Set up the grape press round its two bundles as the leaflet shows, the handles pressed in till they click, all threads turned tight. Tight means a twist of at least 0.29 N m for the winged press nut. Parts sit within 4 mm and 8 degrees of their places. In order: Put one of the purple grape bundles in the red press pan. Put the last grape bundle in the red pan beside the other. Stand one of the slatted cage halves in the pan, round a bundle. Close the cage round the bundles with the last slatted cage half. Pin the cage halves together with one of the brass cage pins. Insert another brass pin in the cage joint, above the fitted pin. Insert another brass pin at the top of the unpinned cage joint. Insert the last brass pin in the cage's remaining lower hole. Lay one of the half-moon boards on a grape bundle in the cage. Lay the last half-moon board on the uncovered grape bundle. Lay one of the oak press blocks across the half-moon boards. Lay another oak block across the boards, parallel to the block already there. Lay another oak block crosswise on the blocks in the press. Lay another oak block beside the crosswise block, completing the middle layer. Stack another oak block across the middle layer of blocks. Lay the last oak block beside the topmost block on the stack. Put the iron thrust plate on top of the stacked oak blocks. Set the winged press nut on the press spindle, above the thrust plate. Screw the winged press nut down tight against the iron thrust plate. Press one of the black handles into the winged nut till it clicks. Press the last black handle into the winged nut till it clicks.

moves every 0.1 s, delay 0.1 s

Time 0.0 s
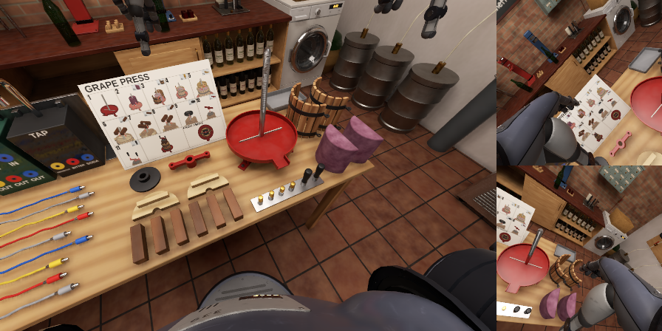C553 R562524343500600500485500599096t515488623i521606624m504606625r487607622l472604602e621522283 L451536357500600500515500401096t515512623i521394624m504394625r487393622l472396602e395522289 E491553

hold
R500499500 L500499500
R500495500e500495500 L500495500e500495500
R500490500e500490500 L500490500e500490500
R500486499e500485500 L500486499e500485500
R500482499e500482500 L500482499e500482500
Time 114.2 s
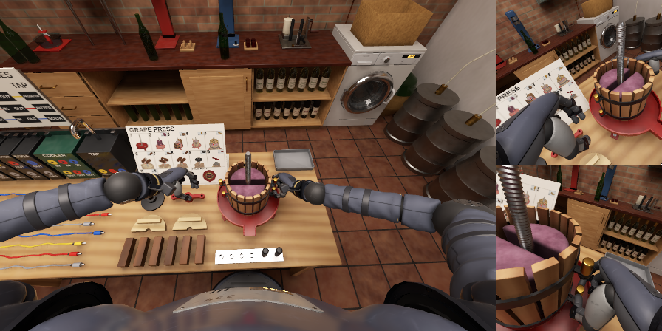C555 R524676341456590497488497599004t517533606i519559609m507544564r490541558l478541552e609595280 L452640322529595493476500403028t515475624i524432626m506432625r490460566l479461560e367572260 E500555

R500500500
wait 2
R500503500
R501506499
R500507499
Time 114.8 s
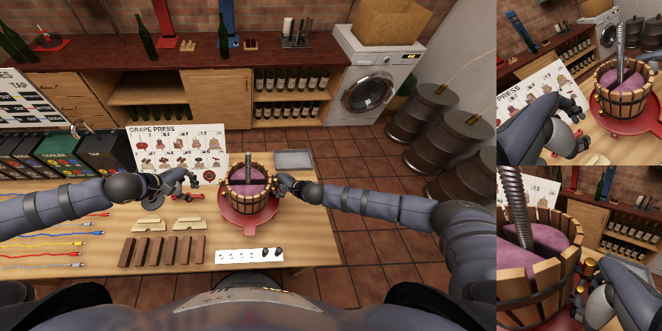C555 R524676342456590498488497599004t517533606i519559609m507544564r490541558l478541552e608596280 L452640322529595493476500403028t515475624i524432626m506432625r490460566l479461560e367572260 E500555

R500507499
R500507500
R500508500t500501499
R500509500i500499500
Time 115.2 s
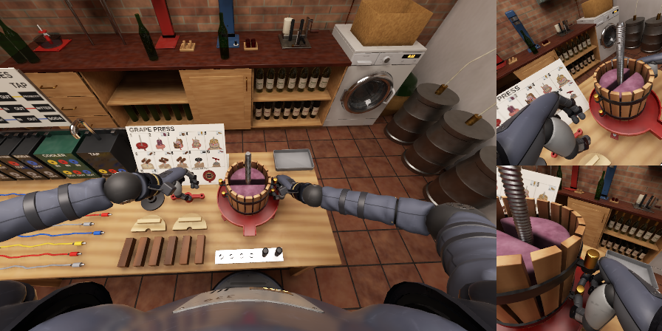C555 R524680341456590498488497599004t517533606i519559609m507544564r490541558l478541552e607598280 L452640322529595493476500403028t515475624i524432626m506432625r490460566l479461560e367572260 E500555

R500508500t500499500i500501500
R500504500t500497501i500502500
Rt500496500i500503499
Rt500495500i500504500
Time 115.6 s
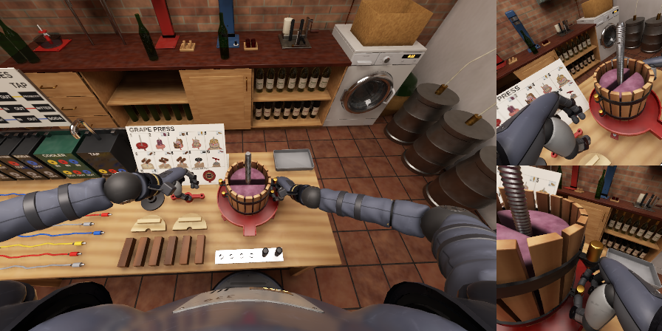C555 R524683341456590498488497599006t517531607i519560609m507544564r490541558l478541552e605600279 L452640322529595493476500403028t515475624i524432626m506432625r490460566l479461560e367572260 E500555

Ri499506500m500499504r500499504l500499503
R500500500500499500500t500499500m500500506
Rt500504500i500495499m500500509r500499507l501499507
Rt500505500i500494499l501499505
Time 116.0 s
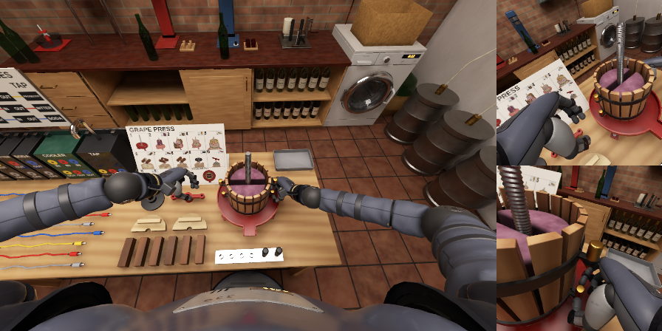C555 R524683341456590497487497599014t517527607i518566609m507543568r491541561l478540554e605600279 L452640322529595493476500403028t515475624i524432626m506432625r490460566l479461560e367572260 E500555

Rt500505500i500494500
Ri500495500
Rt500501500i501495500
Rt500498499i500498499
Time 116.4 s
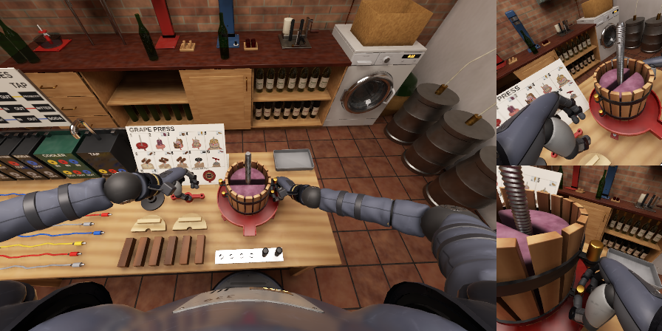C555 R524683341456590497487497599005t517532607i518560609m507544574r490540566l479539559e605599279 L452640322529595493476500403028t515475624i524432626m506432625r490460566l479461560e367572260 E500555

Rt501501498i501497497m500500498r500500499l500500499
Rt501504497i501496496m500500497r500500497l500500497
Ri501497498m500500497l501500497
Rt500505498i501495498m500500497r500500497
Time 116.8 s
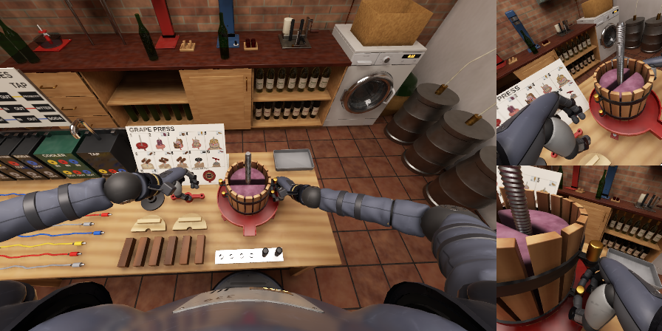C555 R524683341456590497487497599005t518531606i519558607m507544572r491540564l479539558e605599279 L452640322529595493476500403028t515475624i524432626m506432625r490460566l479461560e367572260 E500555

Ri501494498m500500497r500500497l501501498
Rm500500497l500500498
Rm500500497r499500497l500500498
Rm500500497l500500498
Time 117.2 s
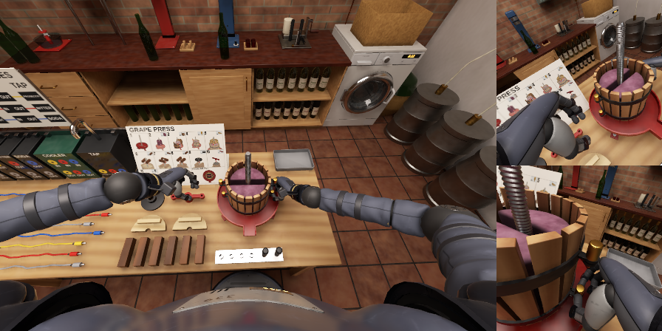C555 R524683341456590497487497599004t518533606i519559608m507544568r491540560l479539555e605599279 L452640322529595493476500403028t515475624i524432626m506432625r490460566l479461560e367572260 E500555

Rm500500497r500501497l500501498
R501500500
R502500500i501493497m500501497l500501499
R502500500
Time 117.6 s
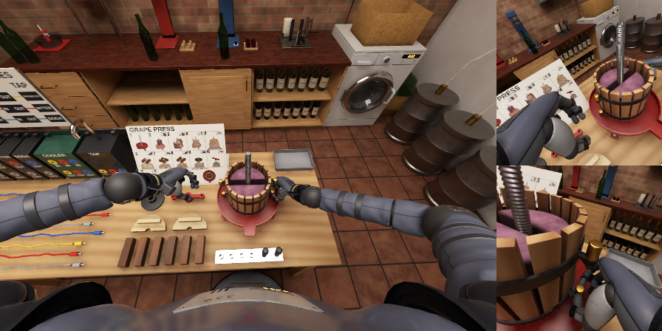C555 R525683341456590497487497599004t518533606i519559608m507544565r490541557l479540552e606599279 L452640322529595493476500403028t515475624i524432626m506432625r490460566l479461560e367572260 E500555

R503500500r499501499l500501499
R503500500
R503500500
Rt499503498r500502499
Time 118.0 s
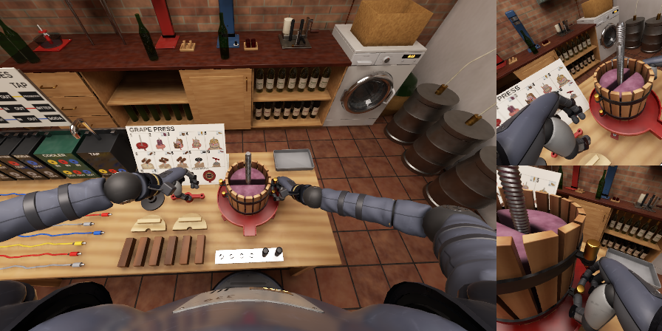C555 R525683341456590497487497599004t519533606i519559608m507545563r490542557l478541551e606599279 L452640322530595493476500403028t515475624i524432626m506432625r490460566l479461560e367572260 E500555

hold
hold
L503505501500498497500t500495500i500505500m500505500
L506512503500496493500
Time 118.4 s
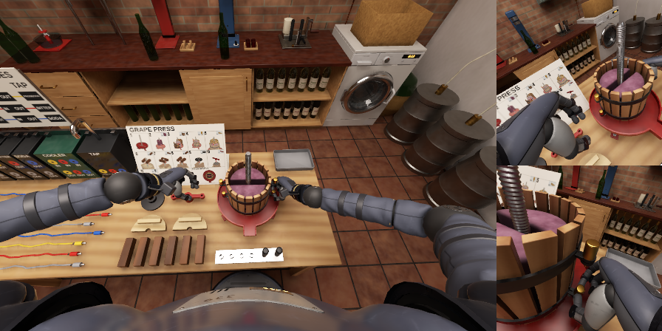C555 R526683341456590497487497599004t519533606i519559608m507545563r490543556l478541551e606599279 L452641322530595493477500403028t515475624i524432626m506432625r490460566l479461560e367572260 E500555

L509519506500493490500i500506500m500505500
L511524508500490487500t500496500i500506500m500505500
L512526508500489485500i500506500m500505500
L513527508500489485500t500497500i500506500m500505500
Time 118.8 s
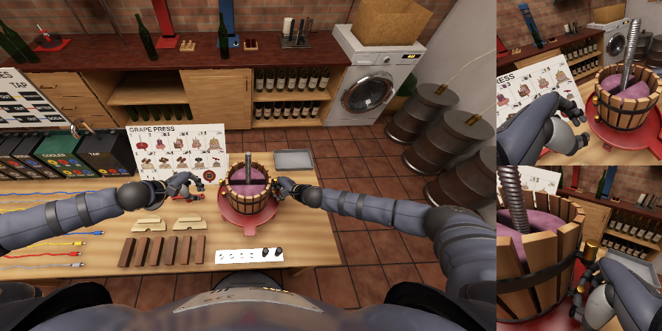C555 R526683341456590497487497599004t519533606i519559608m507545563r490543556l478541551e606599279 L457649325546589497489502401015t515469624i524440626m506439625r490460566l479461560e369579259 E500555

L513527507501489486500t500496500i500506500m500505500
L513528507501489486500t500496500i500506500m500505500
L513528507500489485500t500496500i500506499m500505500
L513527508500489485500t500496500m500505500
